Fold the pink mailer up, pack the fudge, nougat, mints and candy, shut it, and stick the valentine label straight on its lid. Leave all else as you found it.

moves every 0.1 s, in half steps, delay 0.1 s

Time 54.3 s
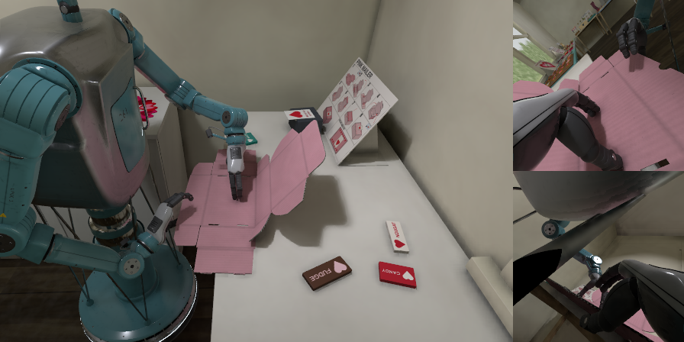C538 R451671424554538575522407530056t515511624i521582625m504582625e372629365 L487670450501600499484501599085t515504624i521403626m504404625e435624524

R509462505493500505500
R514444507489500509500 Lm498492501
R521438509483500511500
R532440508479500513500 Lt499500501
R543446510480500515500t500504500
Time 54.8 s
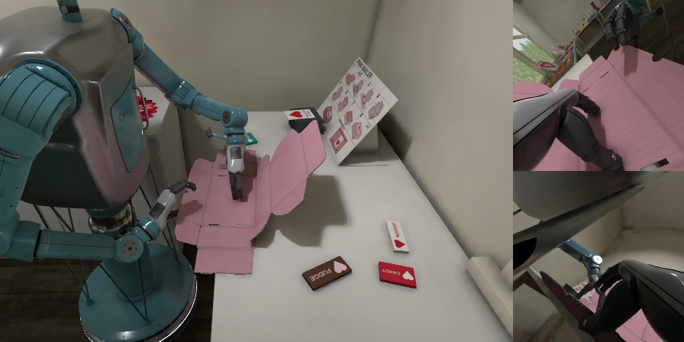C538 R455659425550551570529414541060t515508624i521583625m504582625e367625358 L487670450501600499484502599085t515503624i521403626m504404625e435624524

R553456508480500515500t500505500e556498420
R564468508480500515500t499507500e592502403 Lt499500500
R566482507481500512500t498510500
R562496509483500511500t497512500 Lm500494500
R558504508485500511500t497512500 Lt499501499m501494500
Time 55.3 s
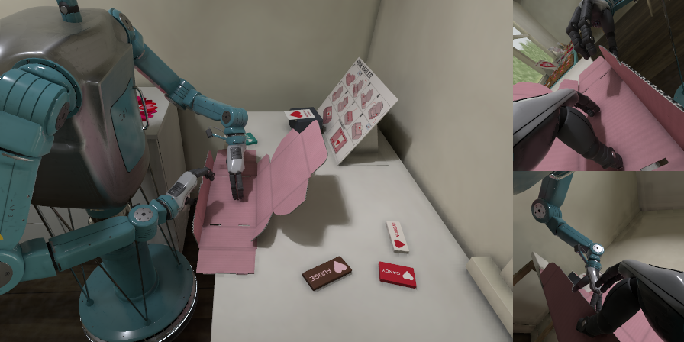C538 R469652427542568560540426555060t517507624i521583625m504582625e391624335 L488670450501600499484501599085t515502625i521403626m502402626e435624524

R559516506483500511500t497512500e674454429 Lm501495500
R559528501482500510500t496511500e656452459 L495520504
R544528497485500506500e600468484 Lm502497500
R523514497t494506499e538488497 L495522504m502498501
R490494498503500497500e468510502
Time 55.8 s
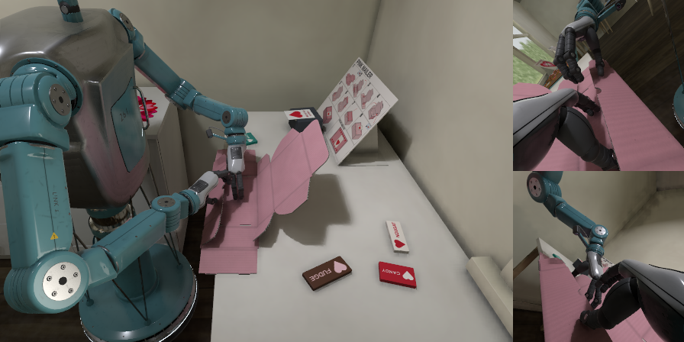C538 R478656427537577552545436562050t518517624i521583625m504582625e422614324 L488670450501600499483501599086t515503624i521403626m503400625e435624524

R465478499511500491500t493500499e406530513 Lm502499501
R448478500514498488500t495498500 Lm502499501
R448490496514500488500t497497500 Lm502499501
R450502490511500491500t499497500e322538598 Lt498500500m503500501
R443514489513502490500t500496500e348516603
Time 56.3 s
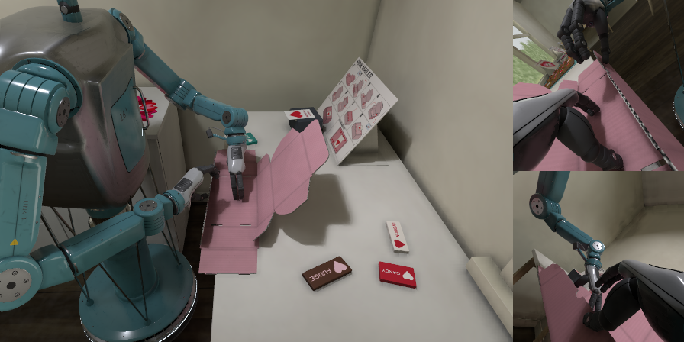C538 R467651427543567561539426554052t512516624i521583625m504582625e387624337 L488670450501600499483501599087t516503624i521403626m503401625e435624524

R438522491516500487500e372502603 Lm503501501
R449522493515502489500t502497500e410496581
R475512497t503498500e462494540 Lm502501500
Lm502502500
hold
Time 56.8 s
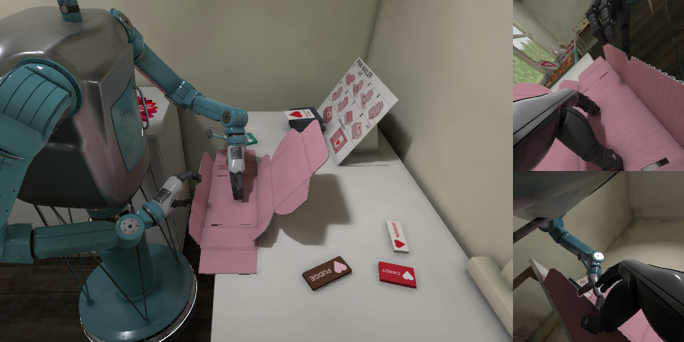C538 R457654426548558566534419547056t514511624i521583625m504582625e368623352 L488670450501600499483501599087t515504624i521403626m504401625e435623524

Lm502503501
Lt498499500i501500499
Rt500501500i500499500
R498500484493490503500t501504500i500498500 Lm501504501
R492500460480474508500t501511500i500493500m500497500 Lt497498501m501504502
R489500444471462514500t500504500i500497500m500499500
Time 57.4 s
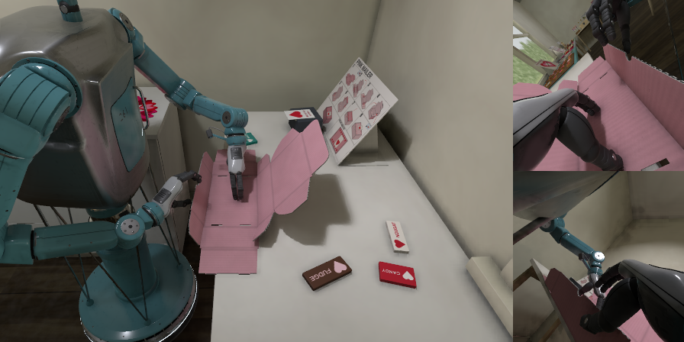C538 R457654424543561566533421552053t515514624i521581625m504582625e373621343 L488670450501600499483501599087t515504624i522403625m504401625e435623524

R488500440469460515500t500498500i500501500 Lm501505501
R487504443467464514500 Lt498498500
R486506445462468514500
R486510445456474514500 Lm501505501
R485514448453480513500 Lt498497500
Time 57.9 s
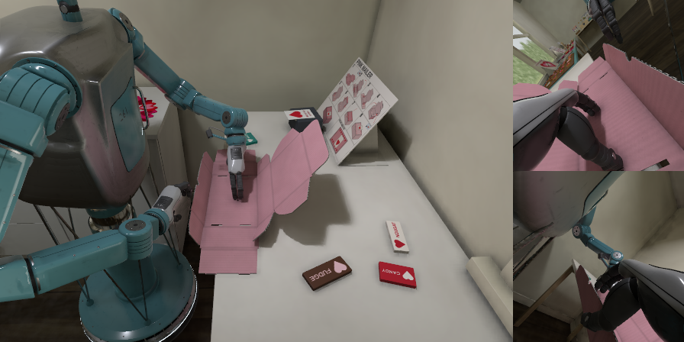C538 R452656408515584552520446581051t515514624i521580625m504581625e397604314 L488670450501600499483501599087t515504624i522403625m504402625e435623524

R485518450451484507500
R488520451451486501500
R494522450453488491500 Lt498496500m501506501
R503524449458490478500
R511524454466488466500 L494522507
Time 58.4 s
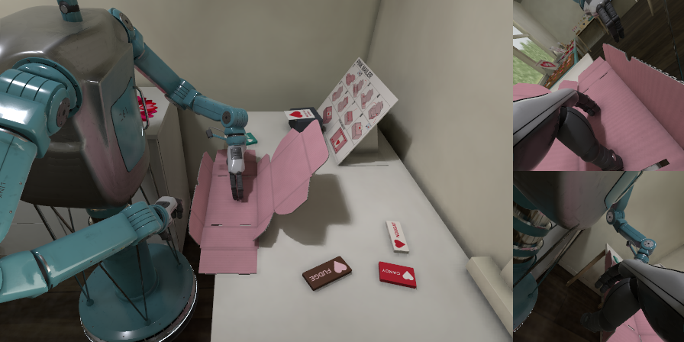C538 R449662393511598514509485598052t515514624i521581625m504581625e406592308 L488670450501600499483501599087t515504624i522403625m504402625e435624524

R519524464475486461500 Lt498495501
R531526476484486457500 Lm501507501
R543528489494484455500
R550522496506486467500 Lm501507502
R558508498515490489500 Lt499494501
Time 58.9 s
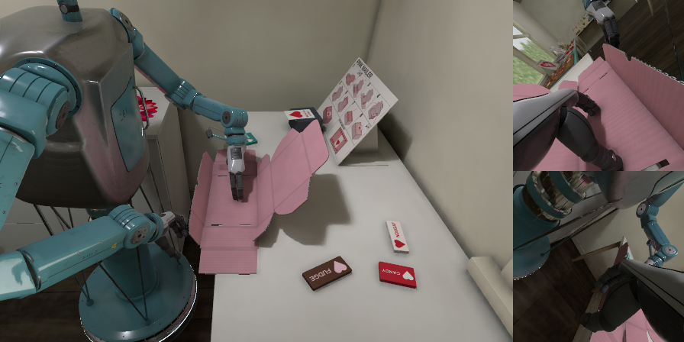C538 R457668386544590503494499600052t515514624i521581625m504581625e404593308 L488670450501600499483501599087t515504624i522403625m504402625e435624524

R562496498518496508500 Lm501508501
R566490503520504522500
R566486518520506533500m500499500
R559484538518508542500 Lt499493501
R547486556511510547500 Lm502508501
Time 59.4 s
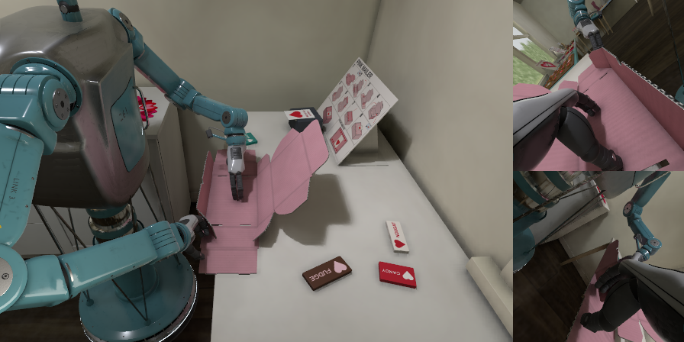C538 R472667388531593518496482598052t515514624i521581625m505580625e418596310 L488670450501600499484502599087t515505624i522403625m504402625e435624524

R533490569500510546500m499500500
R518496575489506537500m499500501
R498502577484504524500 Lt499492501m502509501
R480508571481502512500
R466514560483500505500i501500500 Lm501509501
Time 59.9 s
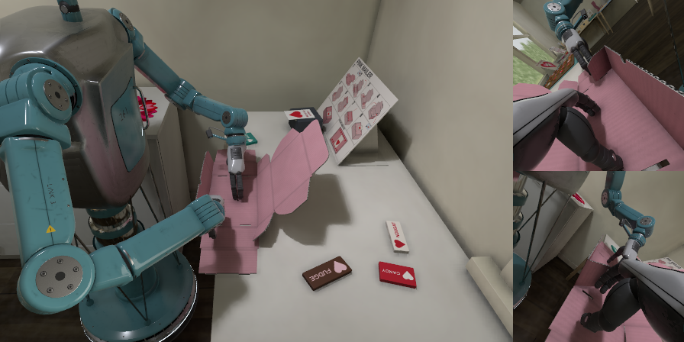C538 R476665406502599513507487599051t515514624i521580625m504580626e432609323 L488670450501600499483502599087t515505624i522403625m504402625e435624524

R464514543487500501500 Lt499491501
R477508523
R497502499500500500500
R526492469509500501500
R543486443514502498500i500501501 Lm501510501
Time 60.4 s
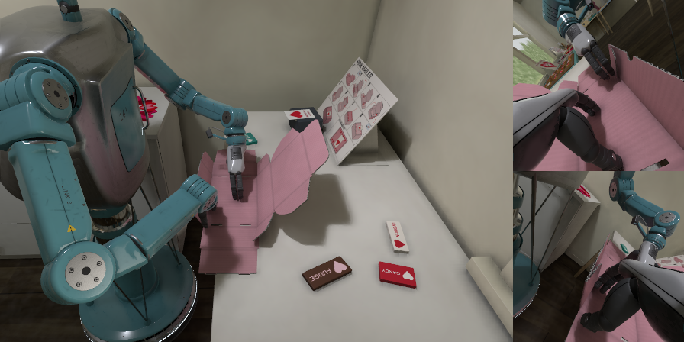C538 R471667412501600506507494600051t515514624i521580625m504580626e432611325 L488670450501600499484502599086t515504624i522403625m504402625e435623524

R538488421516506498500 Lt499491502
R526494413513510499500
R526500413509514505500
R538500421506516508500i500499499 Lt500490501
R559498428504514514500
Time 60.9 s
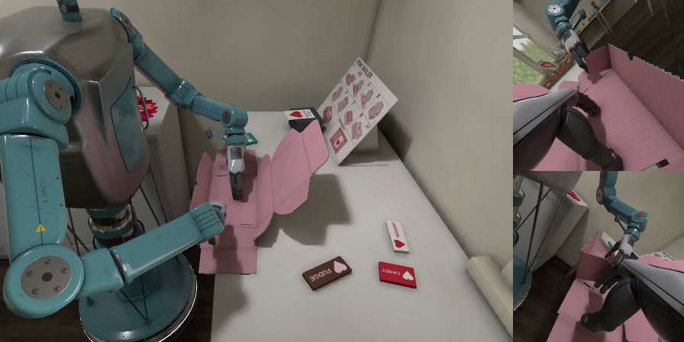C538 R479665392501599517515483597052t515514624i521581626m504580626e427601315 L488670450501600499484501599086t515504625i522403625m504403625e435623524

R574496432503514518500
R581494436504512520500
R572494444503510518500
R545496468502506510500
R515500489
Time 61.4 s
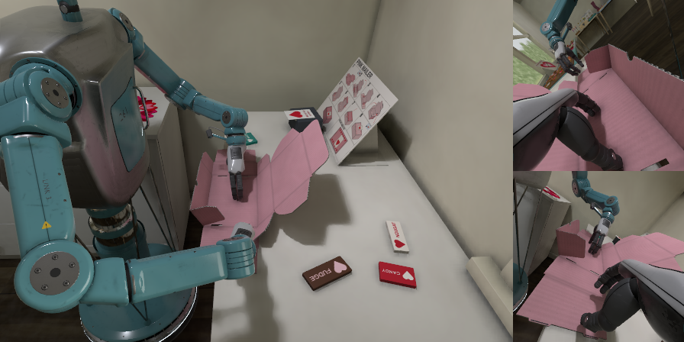C538 R495663377489597521527482594051t515514624i521580625m504580626e434602319 L488670450501600499484501599086t515504624i522403625m504403625e435623524

Lt500490501
hold
Lm500510501
hold
R513504501500502504500 Lm500509500
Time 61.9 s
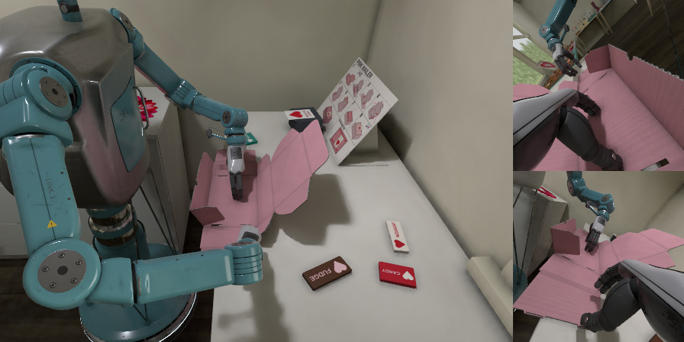C538 R497663376488597522529483594051t515514624i521580625m504580626e435603320 L488670450501600499484502599086t515504624i522403625m504403625e435623524

R552512504497504519500
R587518511494504533500
R591516516493504535500 Lt501490501
R572516522495504530500
R536518535497502523500 Lm500507501
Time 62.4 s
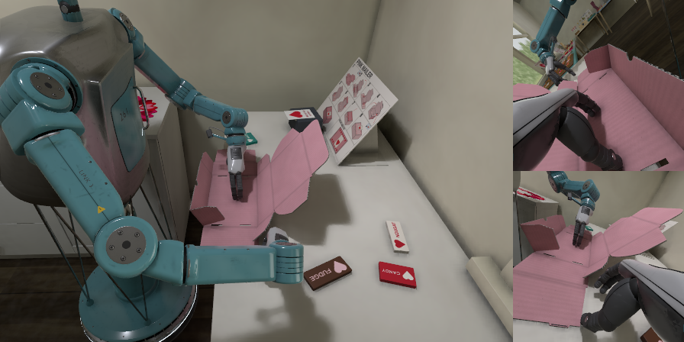C538 R513667378467592520535493593051t515514624i521580625m504580626e457605339 L488670450501600499484501599085t515503624i522403625m504404625e435623524

R506522550498500516500
R488516544 Lt501489501
R480508530500502500500 Lm500507501
R465494510502502490500m500501499e449510439
R447482503507502480500 Lm500506501
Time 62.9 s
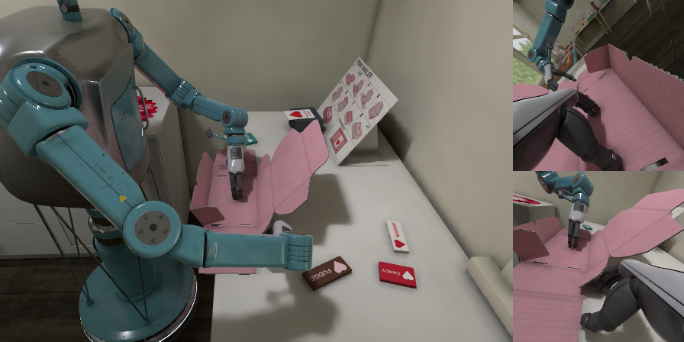C538 R510669387463591520536494593051t515514624i521580625m504580626e456607341 L488670450501600499484501599085t515503624i522403625m504404625e435623524

R437474509508504468500 Lm500506501
R436474523509506459500 Lm500506502
R445480538507508454500
R454486552503512455500
R469494565501512465500 Lm499505501
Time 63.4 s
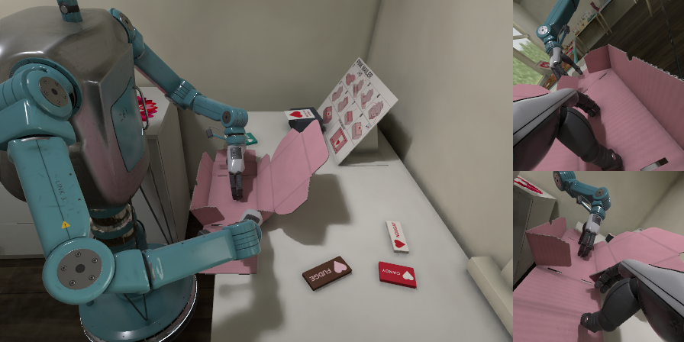C538 R497664393494597525536479591052t515514624i521580625m504581625e437607324 L488670450501600499484501599084t515502624i522403625m504404625e435624524

R483500572496508476500
R501506575489498489500 Lt502491501
R519510572483490501500 Lm500504501
R534516561480486508500m501500501
R538520545478486509500 Lt502491502
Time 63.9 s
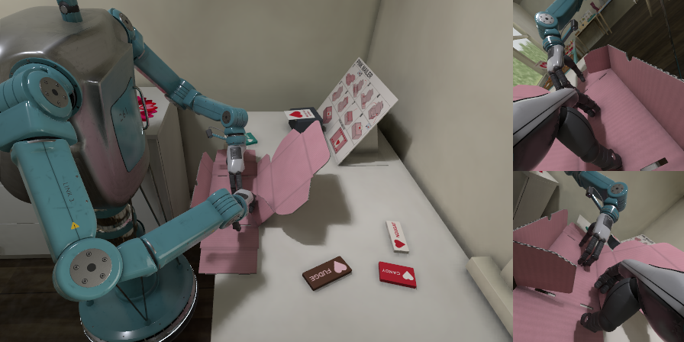C538 R498666412505599515533484593051t515514624i521580625m504580625e440612331 L488670450501600499484501599084t515502624i522403625m504404625e435624524

R527514523484490504500 Lt502492502
R509504505496498502500 Lm500503501
R482492477512508497500m500502500 L496522506
R464482455521516493500
R462482440520516492500
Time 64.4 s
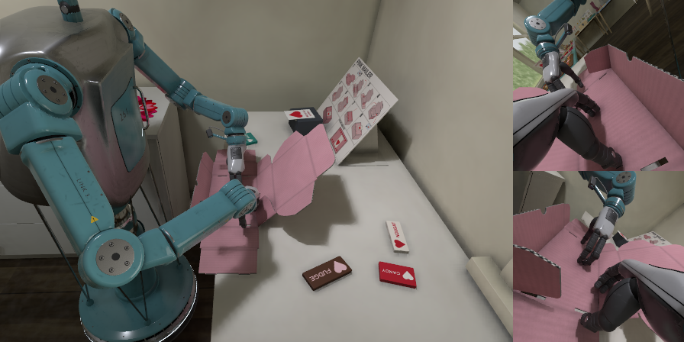C538 R497665410506599515534484593052t515514624i521580625m505581625e439612330 L488670450501600499484501599083t515502625i522403625m504404625e435623524

R474492437513512495500 Lt502494500m499502501
R485504428500508500500m499500500
R492510423491504504500
R497508447m500499500 Lt502495501
hold
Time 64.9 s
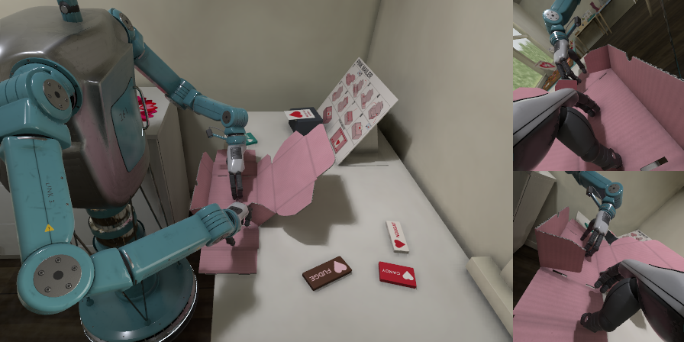C538 R493665394508598516540482590052t515514624i521580625m504581625e430605319 L488670450501600499484501599083t515502624i522403625m504404625e435623524

hold
Lm499501501
hold
Lt502496501
R502500499t500501501i500499501m500499500
R487502473507504497500t500502500i500499500
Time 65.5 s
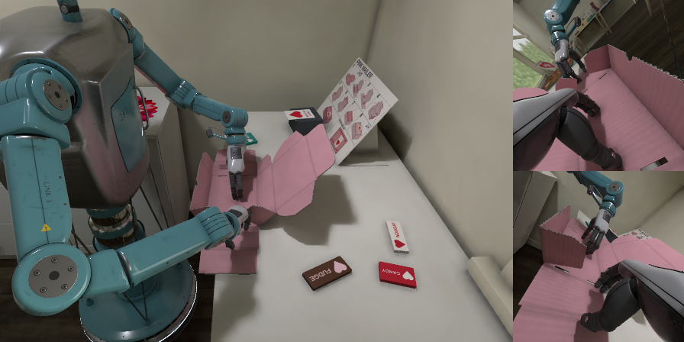C538 R493665393508598516539482590051t515514624i521580625m504580625e430604318 L488670450501600499484501599083t515502625i522403625m504404625e435623524

R466502439520510492500t501514498i499492499m500495499 Lt502497500m500500501
R453504418526514489500t500501500i500499500m500499500
R455504419525514487500t501514498i500490499m500494499
R459508428524514485500t499496501i500501501m500499501 Lt502498501
R454516431528512484500e394526510
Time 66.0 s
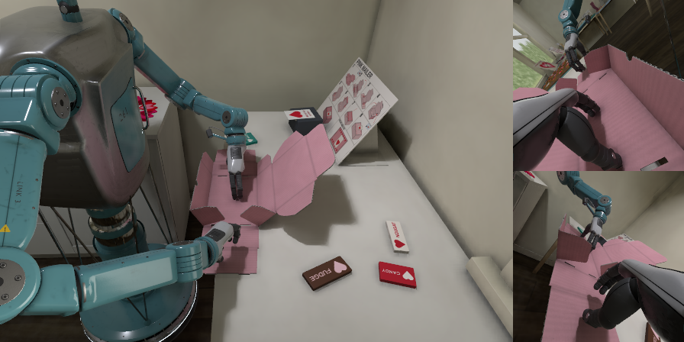C538 R484665378518593532545464582034t516524624i521572625m504575625e410597310 L488670450501600499484501599084t515502624i522403625m504404625e435623524

R445526430533512480500m500502500e378558540 Lm499499501
R437532427536512476500e374582572 Lt502498500
R430538427537514474500e394594599
R438544439536512476500e440586599 Lt503499500
R457550466531508481500e491572582 Lm499498500
